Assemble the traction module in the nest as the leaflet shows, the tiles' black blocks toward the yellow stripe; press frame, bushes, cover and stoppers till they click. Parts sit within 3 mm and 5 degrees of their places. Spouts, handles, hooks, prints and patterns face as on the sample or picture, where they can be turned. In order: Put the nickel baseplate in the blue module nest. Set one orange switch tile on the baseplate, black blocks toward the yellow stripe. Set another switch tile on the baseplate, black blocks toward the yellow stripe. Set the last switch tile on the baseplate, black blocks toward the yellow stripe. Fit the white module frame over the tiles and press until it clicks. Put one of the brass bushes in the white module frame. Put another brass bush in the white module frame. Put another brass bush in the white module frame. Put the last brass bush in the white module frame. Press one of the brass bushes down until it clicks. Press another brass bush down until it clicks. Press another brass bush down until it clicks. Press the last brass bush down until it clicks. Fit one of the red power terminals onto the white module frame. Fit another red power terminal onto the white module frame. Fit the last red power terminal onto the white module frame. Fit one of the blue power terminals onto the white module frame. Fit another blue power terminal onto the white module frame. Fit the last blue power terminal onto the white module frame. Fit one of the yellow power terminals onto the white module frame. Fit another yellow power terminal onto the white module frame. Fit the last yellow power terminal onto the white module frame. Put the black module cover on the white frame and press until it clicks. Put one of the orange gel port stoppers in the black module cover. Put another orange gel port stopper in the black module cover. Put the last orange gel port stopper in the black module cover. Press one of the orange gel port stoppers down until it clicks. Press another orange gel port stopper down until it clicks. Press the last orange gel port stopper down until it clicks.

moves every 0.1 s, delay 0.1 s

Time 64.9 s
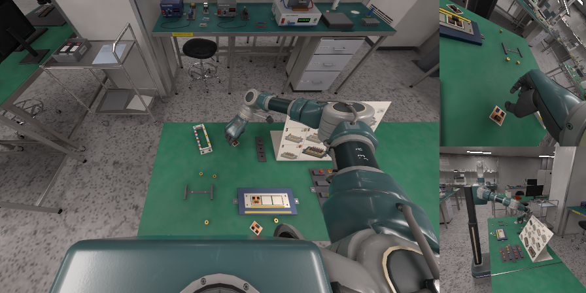C560 R518655349492600497428492432012t515528624i515566625m507543574r490540566l478539560e573574309 E500560

R507516517498508498500
R503517507
R500512500
hold
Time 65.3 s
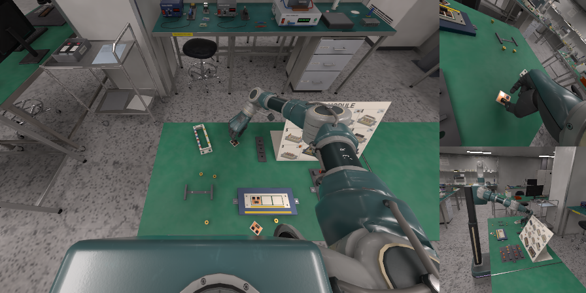C560 R521661356493600494421491439012t515528624i515565625m507543574r490540566l478539560e567579310 E500560

hold
hold
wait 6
R499505499
R498510499500501501500
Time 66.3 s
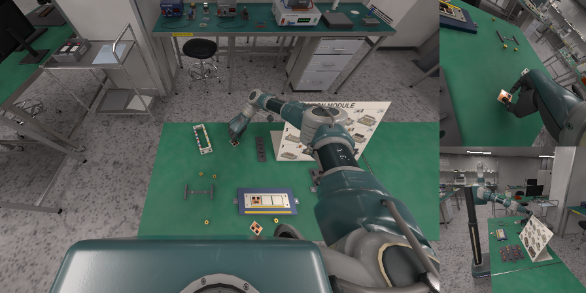C560 R521662356493600495421492439012t515528624i515565625m507543574r490540566l478539560e567579310 E500560

R498513498
R498510498
R499506499
hold
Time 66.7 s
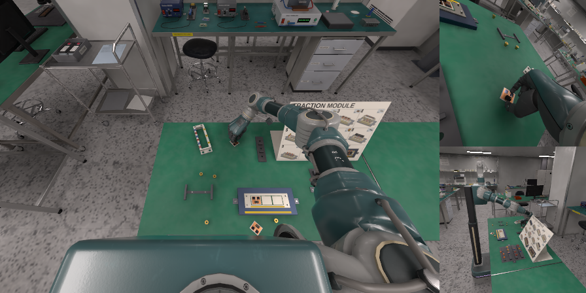C560 R521666356492600495421491439012t515528624i515565625m507543574r490540566l478539560e564582309 E500560

hold
R499499498
Rt500501500i500498500
Rt500504500i500496500
Ri500496500
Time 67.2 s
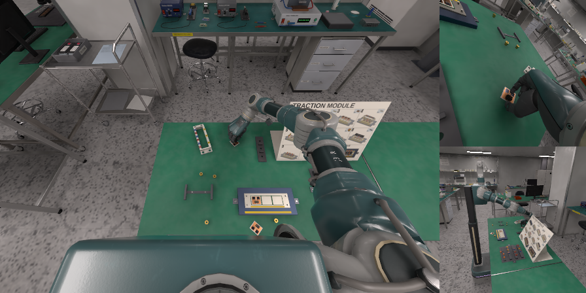C560 R521667356492600495421491439009t515529624i515564625m507543574r490540566l478539560e564583309 E500560

Ri500496500
Rt500503500i501496500
Rt500503500i501496500
Rt499503500i500495500
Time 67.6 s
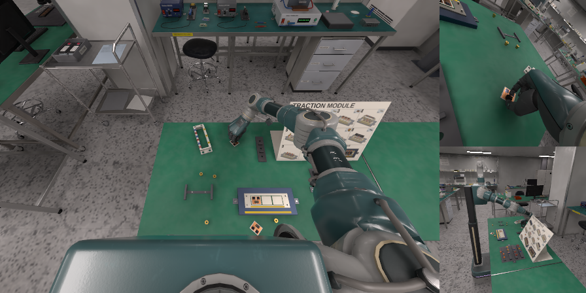C560 R521667356492600495421491439003t515533624i516559625m507543574r490540566l478539560e564582309 E500560

Rt500503500i500496500
Rt500503500i501495500
Rt500502500i500497499
Rt500502499m500500498r500500499l501500499
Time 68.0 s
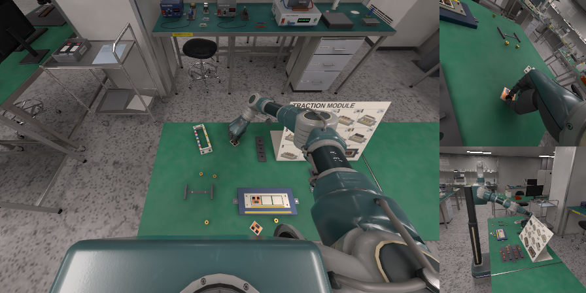C560 R521667356492600495421491439000t515535624i516556626m507543574r490540566l478539560e564582309 E500560

Rr500501498l501500498
Rm500500497
hold
hold
R499495498
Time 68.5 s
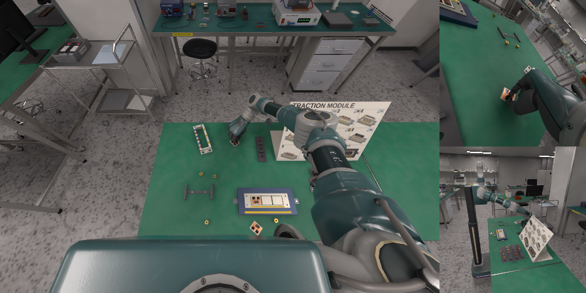C560 R521667356492600495421491439000t515534624i516556625m507544571r490541564l479539558e564582309 E500560

R499489499r500500499l500500499
R499481499
R499476499e510485503
R499476499
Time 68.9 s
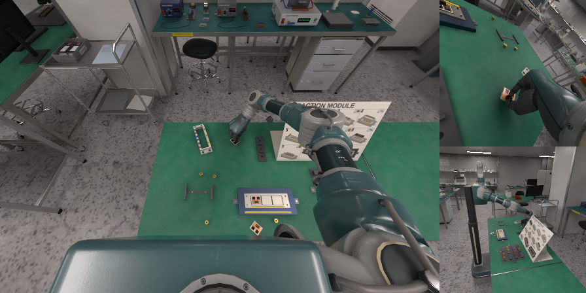C560 R521660356492600495421491439000t515534624i516556625m507544571r490541563l479539557e568578309 E500560

R500480499
R499488498499500500500
hold
hold
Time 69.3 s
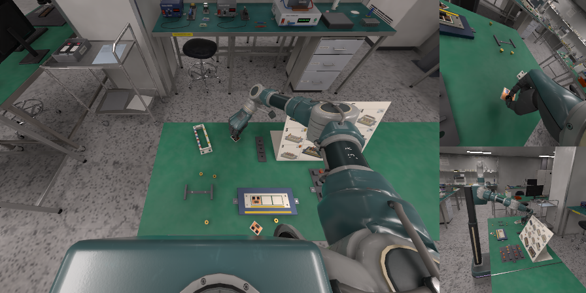C560 R521655356492600494421490439000t515534624i516556625m507544571r490541563l479539557e571575310 E500560

hold
B499500500
B492499500
B479499500
B462499500
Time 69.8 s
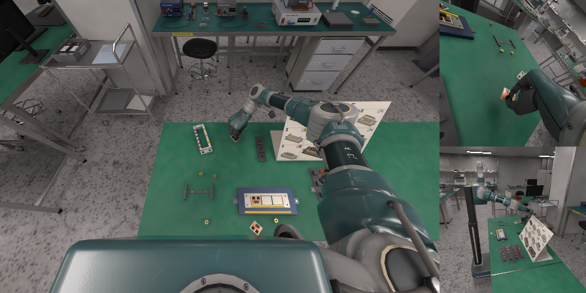C560 R521655355492600494421490439000t515534624i516556625m507544571r490541563l479539557e571575309 E500560

B449499499
B440499499
B437498499
B439498499
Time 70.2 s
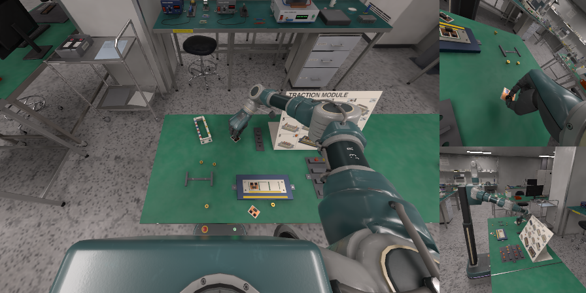C560 R521655355492600494421490439000t515534624i516556625m507544571r490541563l479539557e571575306 E500560

B446498499
B456499500
B470500500
B486500500
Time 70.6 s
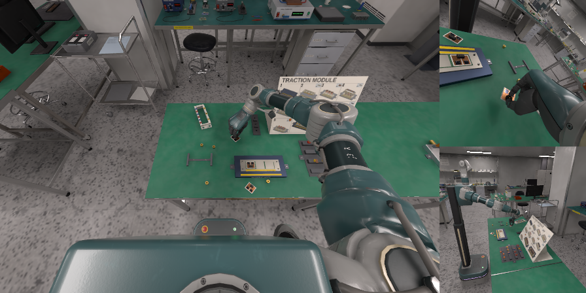C560 R521655356492600494421490439000t515534624i516556625m507544571r490541563l479539557e570576311 E500560

hold
hold
hold
hold
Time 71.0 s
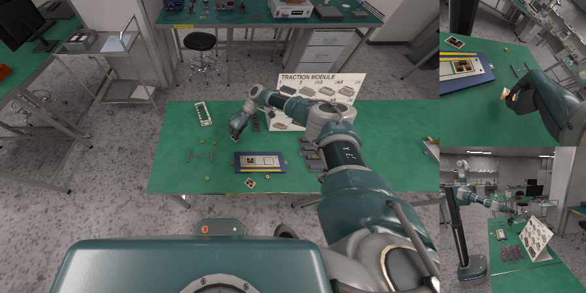C560 R521656356492600494421490439000t515534624i516556625m507544571r490541563l479539557e570576310 E500560

hold
hold
hold
hold
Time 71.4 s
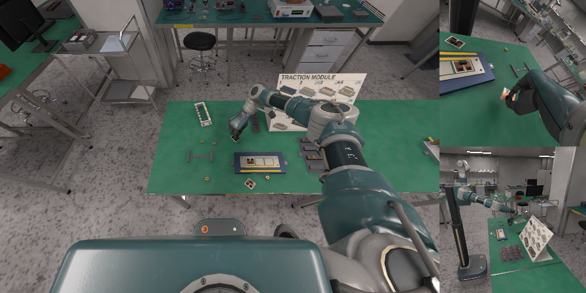C560 R521655356492600494421490439000t515534624i516556625m507544571r490541563l479539557e571575310 E500560

hold
hold
R501499497500503500500
R502499495501507500500
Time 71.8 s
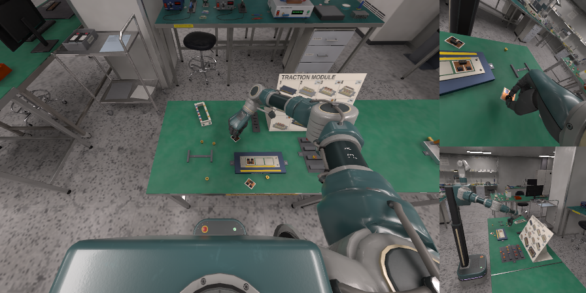C560 R521655356492600494421490440000t515534624i516556625m507544571r490541563l479539557e571575310 E500560

R505499492501512500500
R506499490501516500500
R507499488501518500500
R507499488501519500500
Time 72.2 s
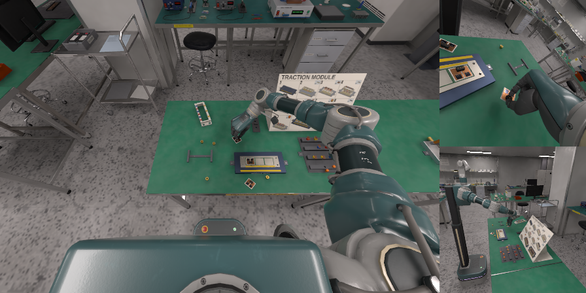C560 R523655352492600497410491458000t515534624i516556625m507544571r490541563l479539557e583574304 E500560

R508499488501520500500e530493481
R508499488501520500500e528491481
R507498488501519500500
R507499489501518500500
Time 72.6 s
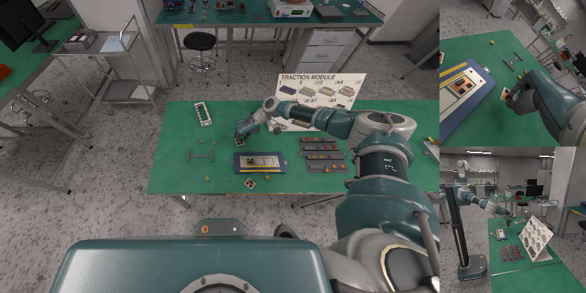C560 R527655349492600500402492481000t515534624i516556625m507544571r490541563l479539557e592572298 E500560

R506499490501517500500
R506499490501515499500
R505499491501514499500t501502499i500498499
R504499492501513500500
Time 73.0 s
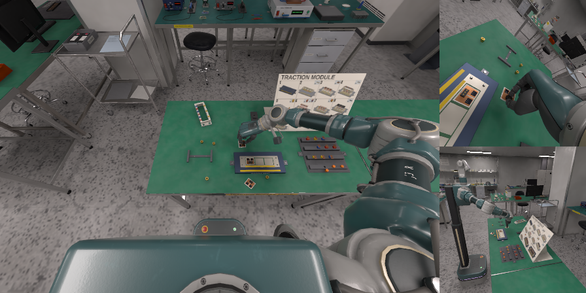C560 R529655345493600503400493504000t515534624i516556625m507544571r490541563l479539557e600569291 E500560

R504499493500512500500
R504499493500511500500e508489494
R504499493501511499500e507489495
R504499493501511499500
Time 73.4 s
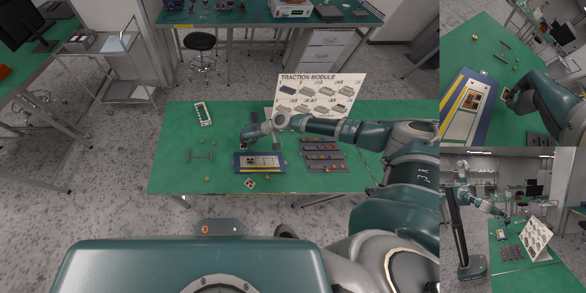C560 R531655343493600505402493521000t515534624i516556625m507544571r490541563l479539557e604566288 E500560

R504499492500511499500
R503499492500511499500
R504499493500511499500
R504499493501511499500
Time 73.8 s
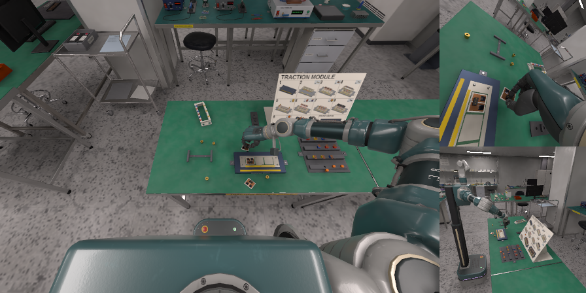C560 R533654340496600506407494536000t515534624i516556625m507544571r490541563l479539557e607561286 E500560

R504500493501511499500e501485501
R502499492500511500500e504495495
R502499492499512500500e510509485
R502499492500512499500e512517480
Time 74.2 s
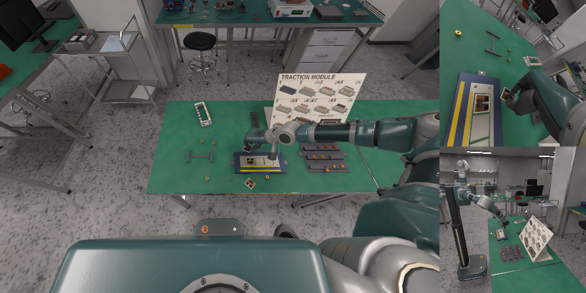C560 R536654338497600507413494550000t515534624i516556625m507544571r490541563l479539557e608556286 E500560

R503500492501512499500e512521477
R503499493501511499500
R503499493500511499500
R503499494500511500500
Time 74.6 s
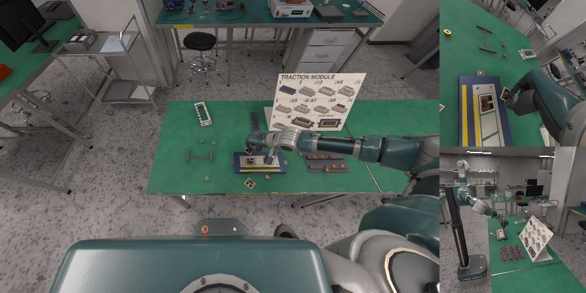C560 R537654335500600508423495563000t515534624i516556625m507544571r490541563l479539557e612563277 E500560

R504500494500512500500
R504500493501512499500
R504499493501512499500
R503499493500511499500
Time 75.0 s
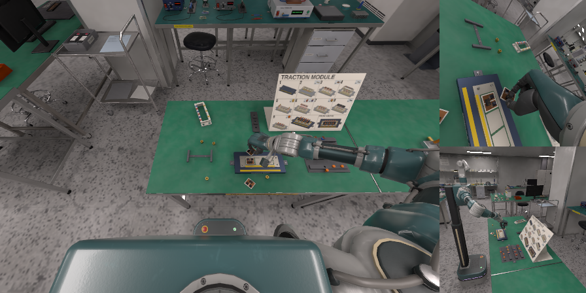C560 R540654333502600508434495575000t515534624i516556625m507544571r490541563l479539557e614568271 E500560

R503499493500511500500
R503499493500511499500
R504499493500512499500
R504500493500513499500
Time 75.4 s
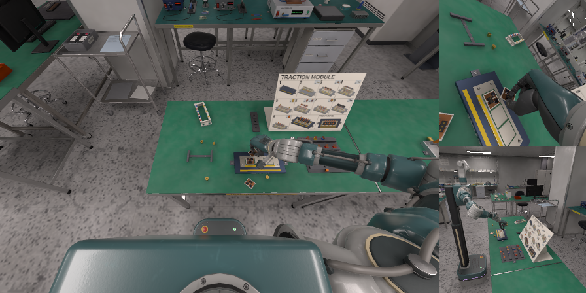C560 R542654331504600507447496585000t515534624i516556625m507544571r490541563l479539557e616571267 E500560

R504500492500513499500
R505500492500514499500
R505500491500514499500
R506500491500515499500
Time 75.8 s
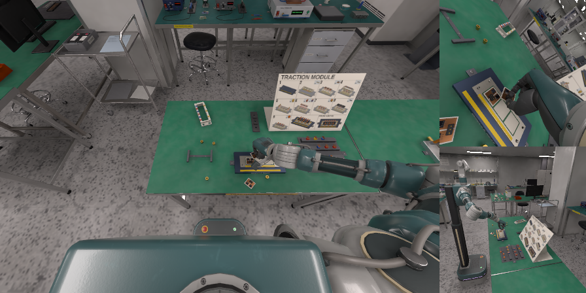C560 R544654328506600506464496593000t515534624i516556625m507544571r490541563l479539557e616573265 E500560

R506500491500516499500
R506502491500516499500
R505503492499515499500e498504502
R504505492499514499500
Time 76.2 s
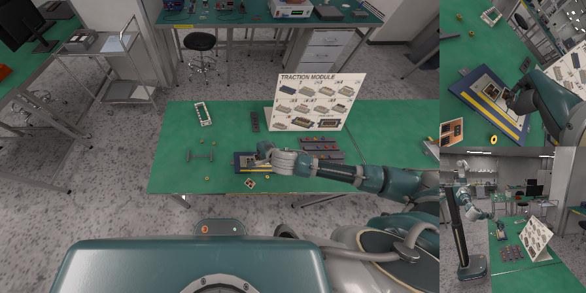C560 R547655324508600504488497599000t515534624i516556625m507544571r490541563l479539557e615576264 E500560

R503507494500511500500
R502509495500508500500
R501507497
hold
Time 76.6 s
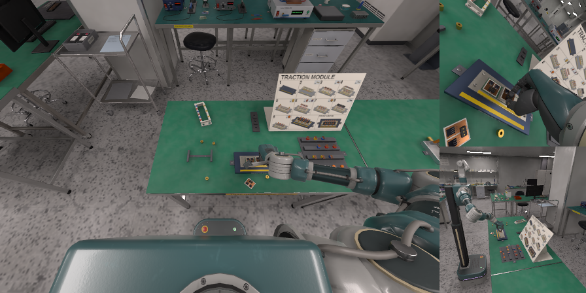C560 R549658322509600502500498600000t515534624i516556625m507544571r490541563l479539557e614579264 E500560

hold
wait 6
R500502499500500499500
R500505500
R500507500
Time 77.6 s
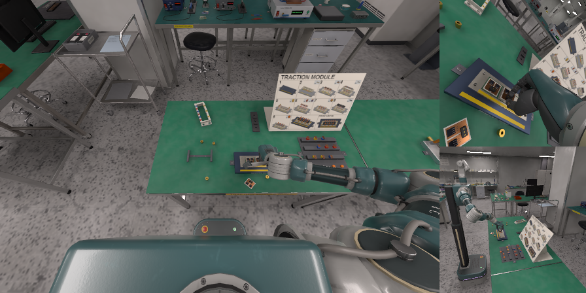C560 R549659322510600502500498600000t515534624i516556625m507544571r490541563l479539557e614579265 E500560

R500506500
R499503499
R498501500500500499500
R497500501
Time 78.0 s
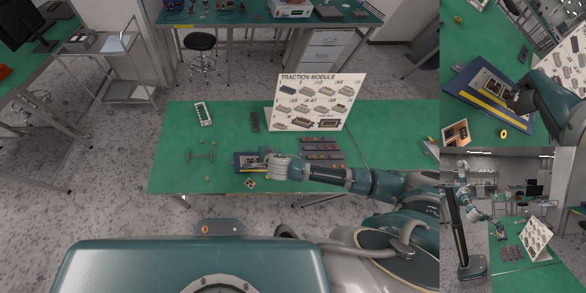C560 R549661322510600502500498600000t515534624i516556625m507544571r490541563l479539557e613580265 E500560

R497499501500500500500
R498500500502500503500
R500501499504500505500
R502502498505500506500t500502500i500499500
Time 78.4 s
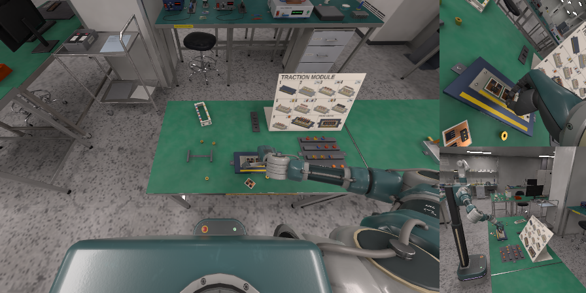C560 R548661323509600503500497600001t515534624i516555625m507544571r490541563l479539557e613580265 E500560

R502502497505500505500
R501501497503500503500t500503500
hold
Ri501498499
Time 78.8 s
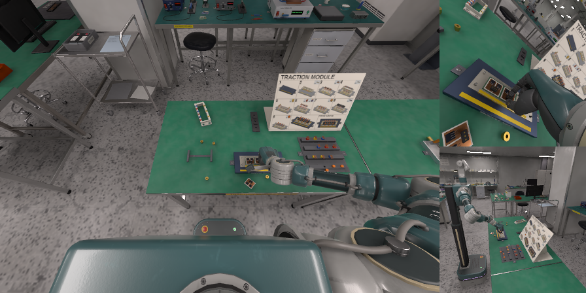C560 R549662323502600509500491600000t515534624i516556625m507544571r490541563l479539557e615580261 E500560

hold
Ri500497499
hold
Ri500498500
Rt500501500i501499500
Rt500499500i501500500
Rt500498500i500501500
Rt500498500i500502500
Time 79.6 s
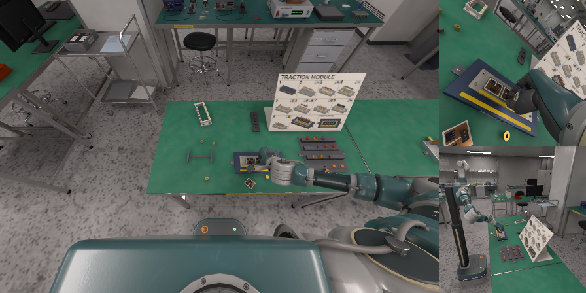C560 R549662323502600509500491600001t515534624i517557626m507544571r490541563l479539557e615579261 E500560

Rt500497500i499503500
Rt500494500i499507500m500500501r500500501l500500501
Rt500495500i499507500m500500502r500500502l500500502
Rt500498500m500500502
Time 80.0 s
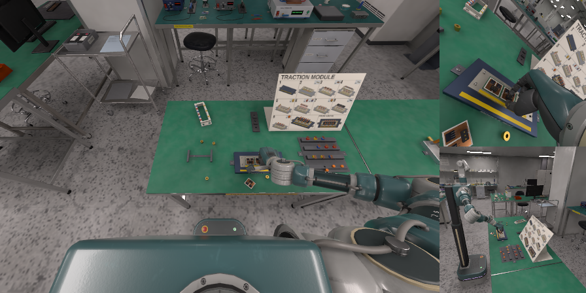C560 R549662323502600509500491600007t515530624i516560626m507544571r490541563l479539557e615579261 E500560

Rt500499500m500500502r500500502
Rl500500501
hold
Rm500500501
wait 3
Re501506491
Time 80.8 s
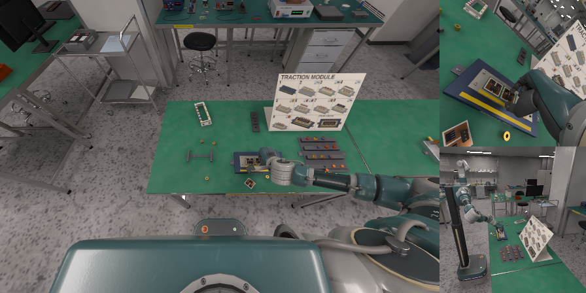C560 R549662323502600509500491600012t515528624i516565626m507544574r490541566l479539559e615579261 E500560

Re500511485
Re500513482
Re499513483
Re498514482
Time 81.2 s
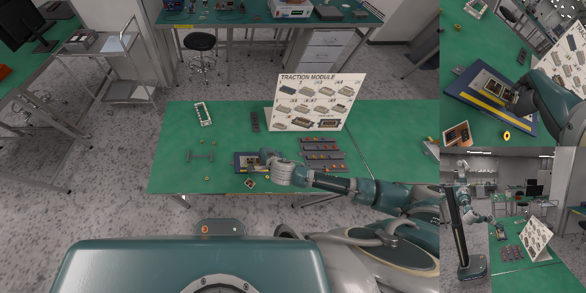C560 R549662323502600509500491600012t515528624i516565626m507544574r490541566l479539559e615583257 E500560

Re497514482
Re496515482
Re496516481
Re494517480
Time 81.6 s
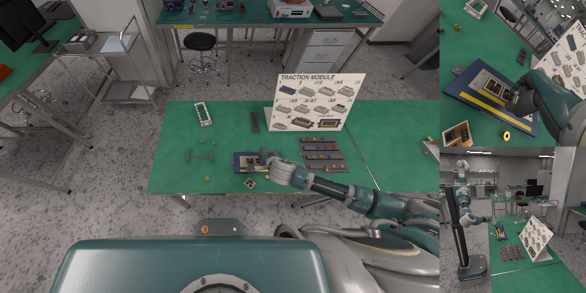C560 R549662323502600509500491600012t515528624i516565626m507544574r490541566l479539559e613591248 E500560

Re493517480
Re491517479
Re489519478
Re487520477
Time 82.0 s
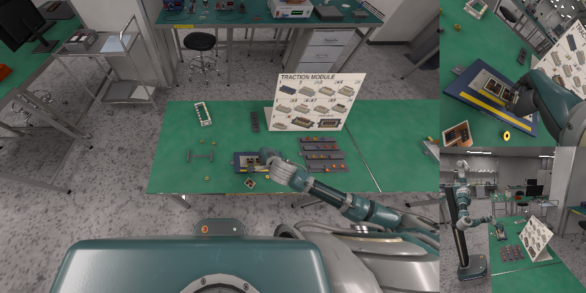C560 R549662323502600509500491600012t515528624i516565626m507544574r490541566l479539559e610597242 E500560

Re485521477
R499499500e483520478
R499492499e491510486
R499485498500498500500e503497495
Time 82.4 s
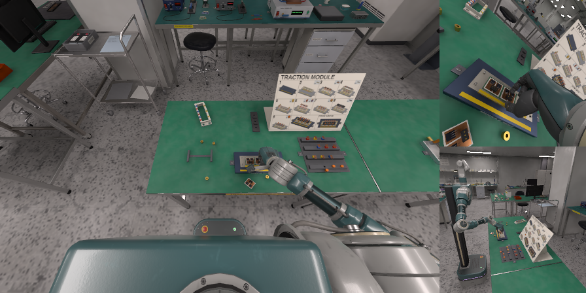C560 R549662323502600509500491600012t515528624i516565626m507544574r490541566l479539559e603607232 E500560

R498484497500493500500
R498488496500487500500
R497492494501484500500
R496495493501483500500
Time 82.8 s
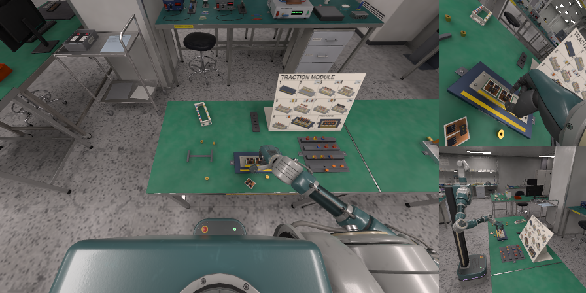C560 R549657322501600509490492599012t515528624i516565626m507544574r490541566l479539559e607602233 E500560

R495498493500482500500
R496499493500481500500
R496500493500480501500
R496500493500480501500
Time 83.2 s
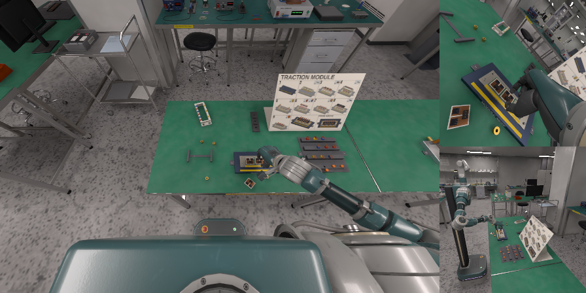C560 R547656319499600509466491594012t515528624i516565626m507544574r490541566l479539559e614592235 E500560

R496500493500480500500
R496500493500481500500
R496500493499481500500
R496499493499481500500
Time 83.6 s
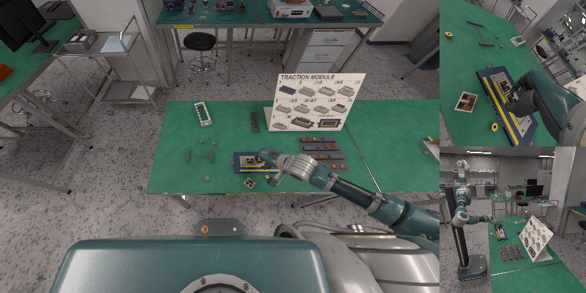C560 R546656317496600508441491580012t515528624i516565626m507544574r490541566l479539559e618583240 E500560

R496499493500480500500
R497500492500480500500
R496500492500480500500
R496499492500480500500
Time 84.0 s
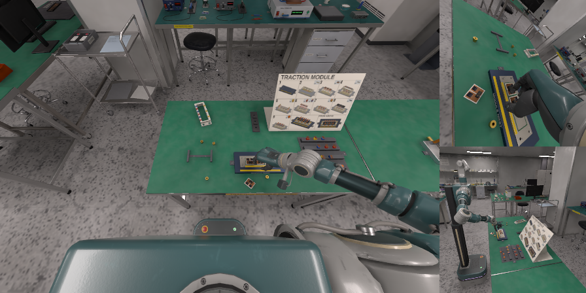C560 R545656314494600506422491561012t515528624i516565626m507544574r490541566l479539559e620576245 E500560

R495499493500480500500
R495500493500481500500
R494500493500480501500
R495499493500480500500
